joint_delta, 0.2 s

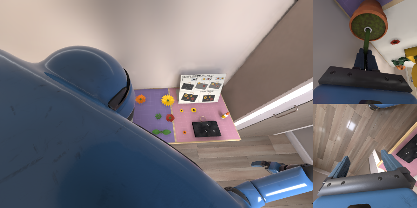R joints 26 18 94 0 -112 -26, 488 -416 235, 0 0 -100, 0 100 0, 94. L joints 76 28 57 -18 -50 29, 189 857 171, -8 62 -78, -99 -14 0, 12. Torso joints 845. Base. Head 45 60. Camera 77 47 954, 35 35 -87, 71 -71 0

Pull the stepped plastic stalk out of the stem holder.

L499503481495516507489 B500500500
